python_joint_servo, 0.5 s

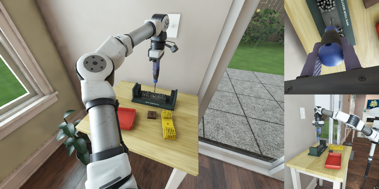R joints -11 119 92 63 64 101 -107, 791 -236 213, 1 0 -100, -80 59 -1, 32. Torso joints 499. Base. Head -14 38. Camera 253 -21 503, 76 -19 -62, -25 -97 0
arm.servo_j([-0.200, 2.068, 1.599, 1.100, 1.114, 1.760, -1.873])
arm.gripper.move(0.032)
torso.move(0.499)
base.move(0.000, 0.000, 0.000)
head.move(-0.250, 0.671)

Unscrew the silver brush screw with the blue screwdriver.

arm.servo_j([-0.191, 2.046, 1.555, 1.078, 1.152, 1.794, -1.460])
arm.gripper.move(0.022)
head.move(-0.248, 0.671)
